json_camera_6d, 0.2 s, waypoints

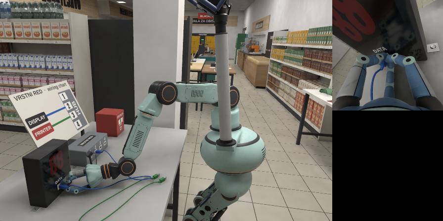R -403 290 936, -95 23 -22, 2 74 67, 0, tips 0 -8 144, 0 1 139, -3 11 144. Base. Camera 599, 2 -96 -29
{"arm": {"position": [-0.403, 0.290, 0.936], "rotation": [-0.319, -0.634, 0.704, 0.023, 0.738, 0.675], "gripper": 0.000, "thumb": [0.000, -0.008, 0.144], "index": [0.000, 0.001, 0.139], "middle": [-0.003, 0.011, 0.144]}, "base": [0.000, 0.000, 0.000]}

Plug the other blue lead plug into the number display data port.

{"arm": {"position": [-0.411, 0.294, 0.933], "rotation": [-0.320, -0.633, 0.705, 0.027, 0.738, 0.674], "gripper": 0.000, "thumb": [0.000, -0.014, 0.147], "index": [0.011, 0.007, 0.146], "middle": [-0.009, 0.005, 0.147]}, "base": [0.000, 0.000, 0.001]}
